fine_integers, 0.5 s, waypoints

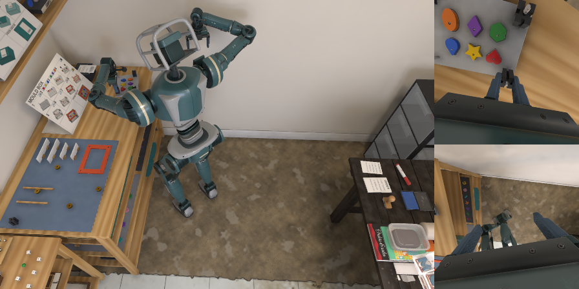R 331 -357 287, 1 1 -100, -39 -92 -1, 110. L 578 135 59, 0 1 -100, -87 49 0, 23. Base. Camera -931 537 1402, 45 -37 -81, -64 -77 0
33122,-35691,28681,-30711,6232,-143,11000,57780,13496,5874,-15767,27113,100,2299,0,0,0

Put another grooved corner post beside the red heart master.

33122,-35691,28682,-30711,6231,-143,11000,57769,13500,4738,-15758,27112,92,0,0,3,-3
